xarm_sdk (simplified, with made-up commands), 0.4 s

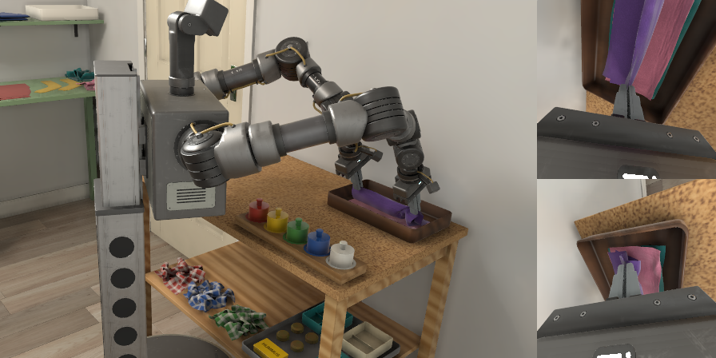R 684 -161 66, 38 19 -91, -82 -38 -42, 2. L 596 26 69, 37 19 -91, -83 -38 -42, 2. Base. Camera -165 -1379 687, 30 88 -36, 95 -30 6
right.set_servo_cartesian([684.0, -161.1, 66.5, -154.9, 0.8, -64.8])
right.set_gripper_position(17)
left.set_servo_cartesian([595.6, 26.1, 69.1, -155.2, 0.9, -65.1])
left.set_gripper_position(14)
base.move(0.0, 0.0, 0.0)

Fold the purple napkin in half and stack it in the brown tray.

right.set_servo_cartesian([713.9, -146.6, 92.7, -155.0, 1.2, -64.2])
right.set_gripper_position(39)
left.set_servo_cartesian([623.4, 38.8, 97.6, -155.1, 1.6, -64.5])
left.set_gripper_position(3)
